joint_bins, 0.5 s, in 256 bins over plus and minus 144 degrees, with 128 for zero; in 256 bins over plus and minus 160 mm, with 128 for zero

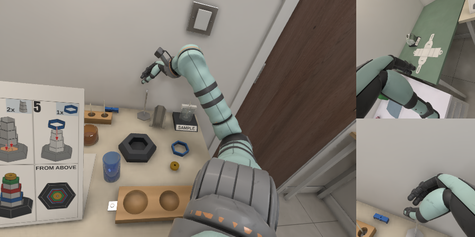R joints -3 59 55 113 87 -97 95, 427 -582 179, 55 31 -78, 49 -87 0, 13, tips 13 26 104, 20 52 105, 5 52 105. L joints -46 82 103 116 144 -114 53, 308 468 318, 0 0 -100, -100 0 0, 81, tips 13 10 103, 18 -89 104, 3 -90 105. Torso joints 155. Base. Head -67 33. Camera 153 -82 479, 18 -77 -61, -89 -39 22

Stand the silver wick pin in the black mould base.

126 127 123 135 113 122 153 45 128 128 128 128 128 128 128 128 128 128 128 128 128 128 128 128 255 128 128 128 128 128 128 128 128 128 129 128 128 128 128 128
